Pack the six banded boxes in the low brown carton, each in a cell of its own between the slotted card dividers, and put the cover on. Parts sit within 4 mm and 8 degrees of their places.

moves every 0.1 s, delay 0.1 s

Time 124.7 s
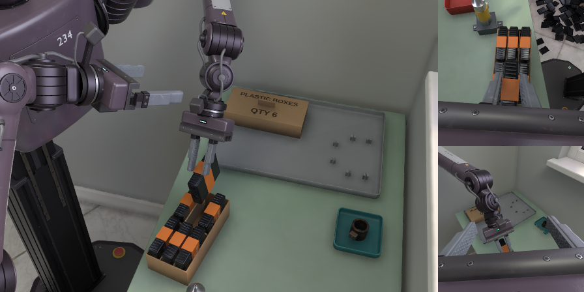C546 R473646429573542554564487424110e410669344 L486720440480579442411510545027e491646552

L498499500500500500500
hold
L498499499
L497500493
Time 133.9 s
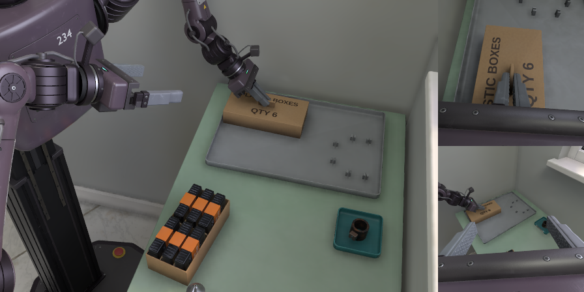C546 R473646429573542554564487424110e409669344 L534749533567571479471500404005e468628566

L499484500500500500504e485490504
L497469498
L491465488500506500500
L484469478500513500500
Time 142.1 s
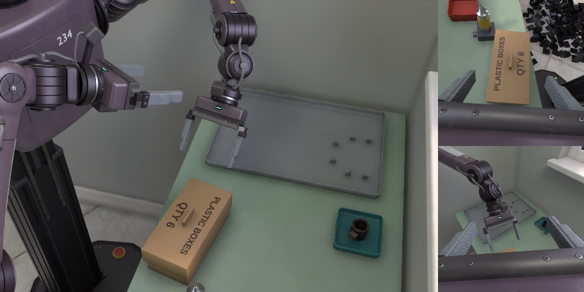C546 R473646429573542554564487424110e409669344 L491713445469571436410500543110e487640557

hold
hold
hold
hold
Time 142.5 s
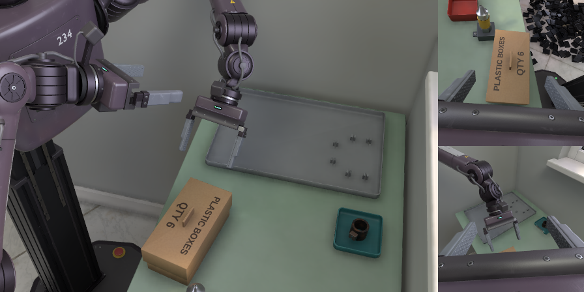C546 R473646429573542554564487424110e409669344 L491713445469571437410500543110e487640557

hold
hold
hold
hold
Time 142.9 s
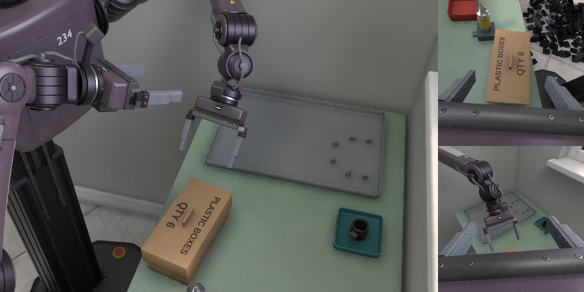C546 R473646429573542554564487424110e409669344 L491713445469571437410500543110e487640557

done
